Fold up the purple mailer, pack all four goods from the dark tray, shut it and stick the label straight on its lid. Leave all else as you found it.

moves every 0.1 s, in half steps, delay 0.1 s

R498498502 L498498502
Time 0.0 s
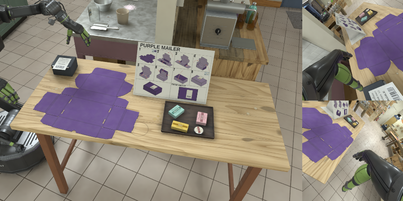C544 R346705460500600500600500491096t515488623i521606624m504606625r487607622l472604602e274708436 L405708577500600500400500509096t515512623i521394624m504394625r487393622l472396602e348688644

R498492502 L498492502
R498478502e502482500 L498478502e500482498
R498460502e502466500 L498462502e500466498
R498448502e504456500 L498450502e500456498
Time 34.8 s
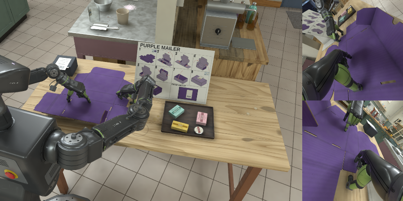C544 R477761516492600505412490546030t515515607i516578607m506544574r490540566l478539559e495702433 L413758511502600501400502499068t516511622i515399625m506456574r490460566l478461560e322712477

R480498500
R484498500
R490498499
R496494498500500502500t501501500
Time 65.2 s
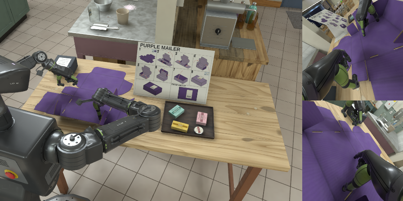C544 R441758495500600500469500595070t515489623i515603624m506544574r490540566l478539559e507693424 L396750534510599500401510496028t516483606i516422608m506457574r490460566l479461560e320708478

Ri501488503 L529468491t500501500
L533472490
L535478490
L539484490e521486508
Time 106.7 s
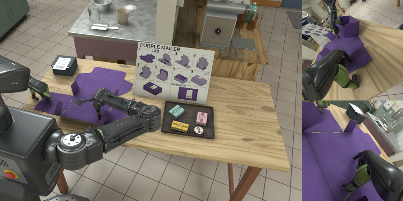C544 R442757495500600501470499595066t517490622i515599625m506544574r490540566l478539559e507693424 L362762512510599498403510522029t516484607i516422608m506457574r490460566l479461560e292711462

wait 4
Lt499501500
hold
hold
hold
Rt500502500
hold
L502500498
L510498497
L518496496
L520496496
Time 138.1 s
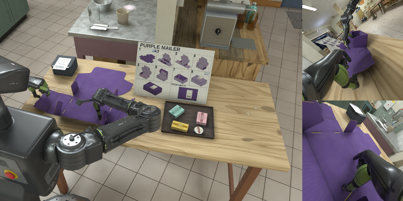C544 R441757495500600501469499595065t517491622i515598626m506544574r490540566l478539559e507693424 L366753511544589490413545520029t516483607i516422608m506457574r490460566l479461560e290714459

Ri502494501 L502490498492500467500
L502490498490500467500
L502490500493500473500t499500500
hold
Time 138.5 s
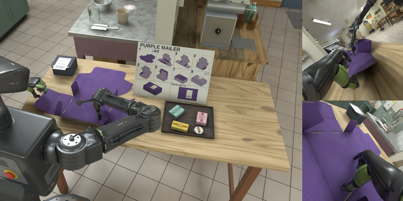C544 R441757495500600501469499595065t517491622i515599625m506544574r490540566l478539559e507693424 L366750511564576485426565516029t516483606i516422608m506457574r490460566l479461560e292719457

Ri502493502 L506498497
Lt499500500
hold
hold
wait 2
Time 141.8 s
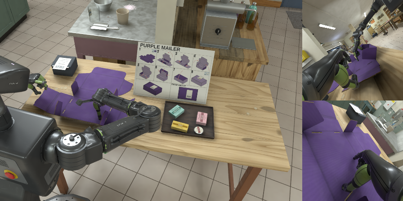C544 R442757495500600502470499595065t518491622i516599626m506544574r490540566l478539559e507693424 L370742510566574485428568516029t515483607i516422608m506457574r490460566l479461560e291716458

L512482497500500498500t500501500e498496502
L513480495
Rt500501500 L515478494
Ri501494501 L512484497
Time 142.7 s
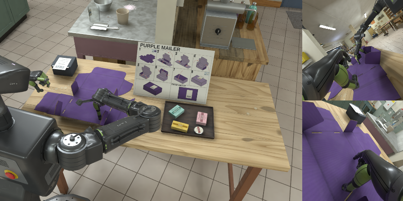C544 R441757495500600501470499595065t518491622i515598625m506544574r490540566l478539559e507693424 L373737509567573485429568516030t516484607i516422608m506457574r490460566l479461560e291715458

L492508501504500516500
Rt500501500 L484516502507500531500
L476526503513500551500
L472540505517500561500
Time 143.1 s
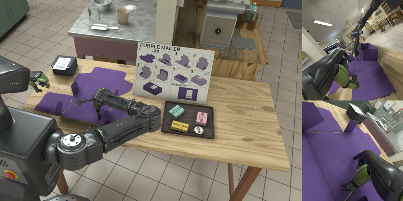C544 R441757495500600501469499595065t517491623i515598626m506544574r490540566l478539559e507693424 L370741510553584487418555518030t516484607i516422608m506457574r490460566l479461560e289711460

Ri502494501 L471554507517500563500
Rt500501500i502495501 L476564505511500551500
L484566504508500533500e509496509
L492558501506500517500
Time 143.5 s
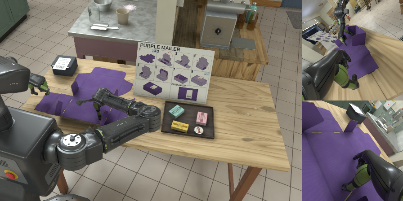C544 R442757495500600501470499595065t517491622i515599626m506544574r490540566l478539559e507693424 L363754512515599496404516522030t516484607i516422608m506457574r490460566l479461560e290707462

L498538498
L500522498500500502500
L502506500
hold
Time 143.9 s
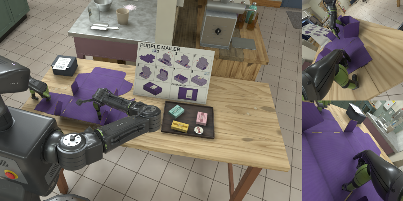C544 R442757495500600501470499595065t517491622i515599625m506544574r490540566l478539559e507693424 L362761512510599497403511522030t516484607i516422608m506457574r490460566l479461560e291709462

hold
hold
Ri502494501
hold
hold
Ri502493502
Lt501500500
Ri502492502
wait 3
L510498497
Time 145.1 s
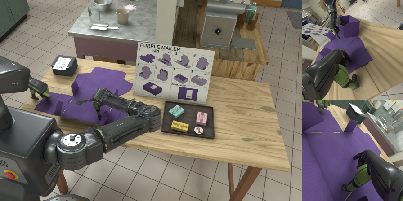C544 R442757495500600501470499595065t517491622i515598626m506544574r490540566l478539559e507693424 L362761512510599498403510522030t516484607i516422608m506457574r490460566l479461560e291709462

L518496496
L521496494
L519496494t499500500
L513496495
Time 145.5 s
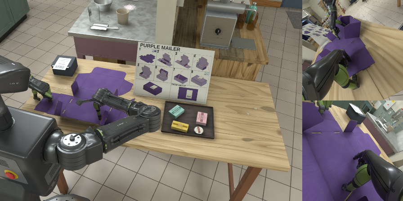C544 R442757495500600501470499595065t518491622i516598626m506544574r490540566l478539559e507693424 L366761511510599497403510522030t517484607i516422608m506457574r490460566l479461560e292709463

L508494497
L506490497
Rt499501500 L504484498
L504476498500500496500
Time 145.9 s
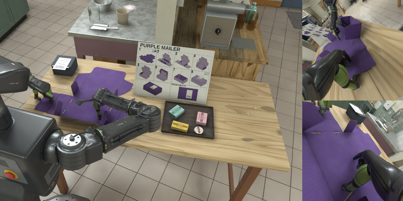C544 R441757495500600502470498595065t517491622i515598626m506544574r490540566l478539559e507693424 L366760511510599497403510522031t516485607i516422608m506457574r490460566l479461560e292709463

L504474500499500490500t500498499
L502478498496502480500
L500482498493502473500
L500484498491500469500t499497499
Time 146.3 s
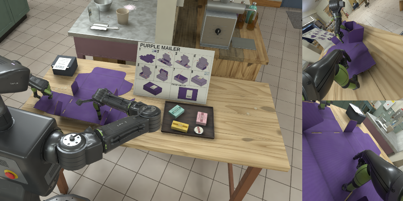C544 R441757495500600502470498595065t517490622i515598626m506544574r490540566l478539559e507693424 L366755511523597495405523522031t516485607i516422608m506456574r490460566l479461560e291710462

L500486500493500469500
L500486500492500467500
L500486498492500467500
L500488498492500467500t498498499e503518494
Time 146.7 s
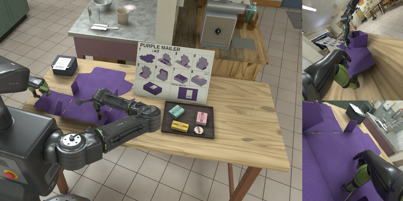C544 R441757495500600502470498595065t517490622i515598626m506544574r490540566l478539559e507693424 L366752511545589490413546520029t517484607i516422608m506457574r490460566l479461560e290714459

L500490498492500467500
L500492500490500467500
L500492500491502471500
L502494500496502480500t499499499
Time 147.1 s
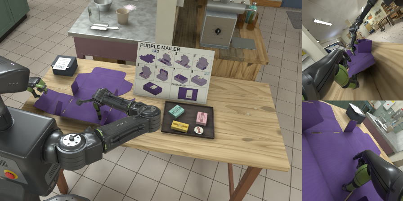C544 R441757495500600502470498595065t517490622i515598626m506544574r490540566l478539559e507693424 L366750511564575485426566516029t516483606i516422608m506457574r490460566l479461560e292718458

L504498498499500492500
Lt499500500
Lt499501500
hold
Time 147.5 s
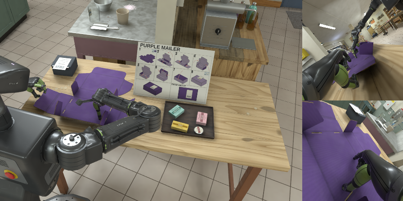C544 R441757495500600502470498595065t517490622i515598626m506544574r490540566l478539559e507693424 L366750511566573485428568516029t515483606i516422608m506457574r490460566l479461560e293719458

L506496497
L506488497
L508480497
L508478497
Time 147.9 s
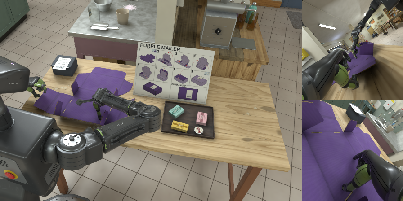C544 R441757495500600502470498595065t517490622i515598626m506544574r490540566l478539559e507693424 L366748511566573485429568516029t515484607i516422608m506457574r490460566l479461560e292718458

L508480497
Lt500501500
Lt501501500
hold
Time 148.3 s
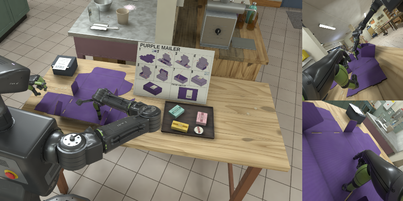C544 R441757495500600502470498595065t517491622i516598626m506544574r490540566l478539559e507693424 L367746511566573485429568516030t516484607i516422608m506457574r490460566l479461560e292718458

hold
L504490498
L508482497
L508480497
Ri501493501 L508484497
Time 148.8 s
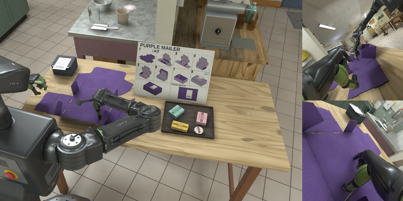C544 R442757495500600502470498595065t517491622i516598626m506544574r490540566l478539559e507693424 L368743511566573485429568516030t516484607i516422608m506456574r490460566l479461560e291717458

L506490497
hold
Rt499501501
hold
Ri502493502
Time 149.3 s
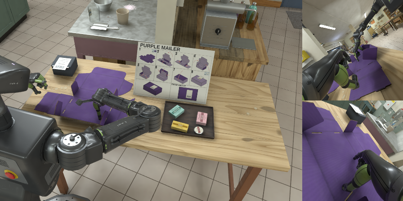C544 R441757495500600501470499595065t517490623i515598625m506544574r490540566l478539559e507693424 L368742511567573485429568516030t516484607i516422608m506457574r490460566l479461560e291717458

L500500498500500504500
Rt499501500 L498502498503500514500
L494506501507500529500e487468507
Rt499501500 L490514501513500549500
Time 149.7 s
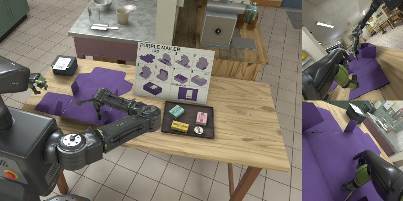C544 R441757495500600501470499595064t517491623i515598626m506544574r490540566l478539559e507693424 L367744511558580486422560518030t516484607i516422608m506457574r490460566l479461560e290714459

L486524501517500561500
Rt499501500 L486536503515500563500
L488548503514500553500
L494556501510500535500
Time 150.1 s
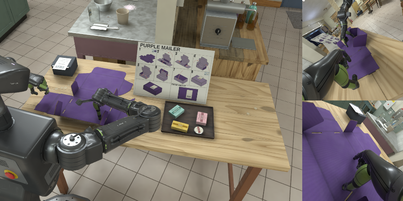C544 R441757495500600501470499595065t517491623i515598626m506544574r490540566l478539559e507693424 L363752512519598496404519522030t516484607i516422608m506457574r490460566l479461560e290707462

L498556498506500519500
Ri502494501 L500542498
Rt500501500 L500522498
L500508498500500500500
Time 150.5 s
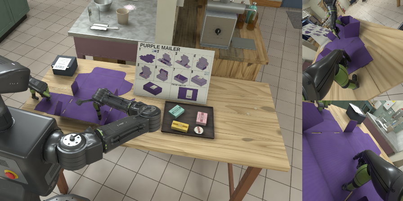C544 R441757495500600501470499595065t517491623i515598625m506544574r490540566l478539559e507693424 L362762512510599498403511522030t516484607i516422608m506457574r490460566l479461560e291709462

hold
Ri502493502
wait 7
Ri502494501
hold
Lt501501501
hold
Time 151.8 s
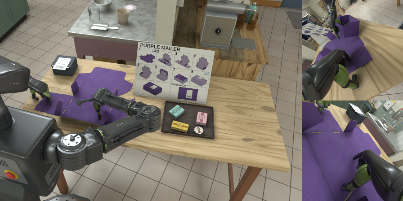C544 R442757495500600501470499595065t517491623i516599625m506544574r490540566l478539559e507693424 L362762512510600498403510522029t516484607i516422608m506457574r490460566l479461560e291709462

hold
L510502495
Ri502493502 L519502492
L523502491
L519502492
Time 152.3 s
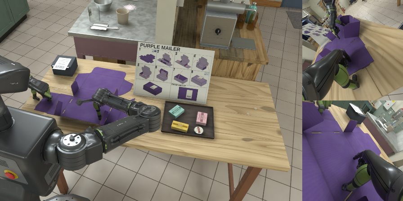C544 R442757495500600501470499595065t517491623i516599626m506544574r490540566l478539559e507693424 L365761512510600498403510522030t516484607i516422608m506457574r490460566l479461560e292710463

L513502495
L510502495
Ri501493501 Le500496502
Ri501494501 Lt499500500
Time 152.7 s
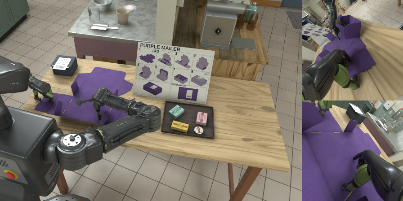C544 R441757495500600501470499595065t517491623i516598626m506544574r490540566l478539559e507693424 L366761511510600498403510522031t516485607i516422608m506456574r490460566l479461560e293709463

hold
Lt499499499
hold
Ri502493502 L504498498
L506490497
L506480497
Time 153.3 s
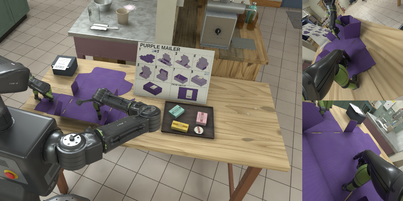C544 R441757495500600501470499595065t517491623i515598626m506544574r490540566l478539559e507693424 L366761511510600498403510522030t516485607i516422608m506456574r490460566l479461560e292709463

L506472497t500498499
Ri502494501 L508468495t499498499
L512466495
Ri502495501 L513464495
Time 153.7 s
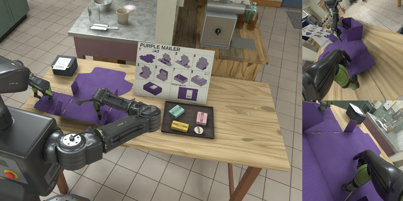C544 R441757495500600501470499595065t517491622i515598626m506544574r490540566l478539559e507693424 L367756511510600498403510522030t516484607i516422608m506457574r490460566l479461560e292707464

L515464494
Rt501501500 L517466494
L519466494
L521466494
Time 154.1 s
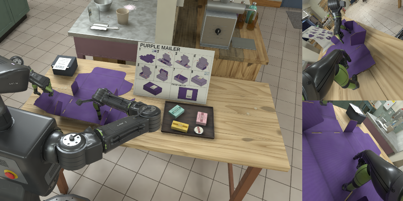C544 R441757495500600501470499595065t517491622i515598626m506544574r490540566l478539559e507693424 L369749511510599498403510522030t516484607i516422608m506457574r490460566l479461560e292705465

L521468494
L523470493
L521472494
Ri502494501 L515476494t501501500
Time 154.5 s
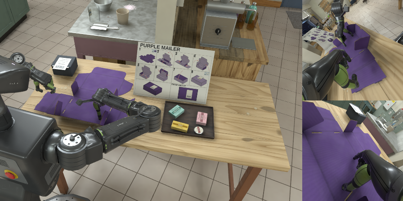C544 R442757495500600501470499595065t518491622i516599626m506544574r490540566l478539559e507693424 L373743510510599498403510522028t515483606i516422608m506456574r490460566l479461560e294704467

hold
hold
Ri501493502
hold
hold
